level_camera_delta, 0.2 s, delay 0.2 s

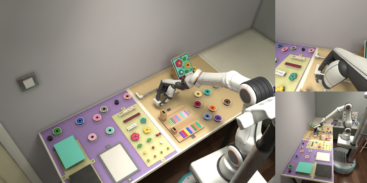R 128 1279 996, -42 84 -33, -49 10 87, 6, tips 22 45 176, 23 83 178, 9 62 93, -14 59 82, -31 59 74. Base. Camera 2147, 0 77 64, 100 0 0

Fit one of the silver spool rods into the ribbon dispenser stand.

R532473482474499481494t502527491i504475490m500501496r500502498l500500499
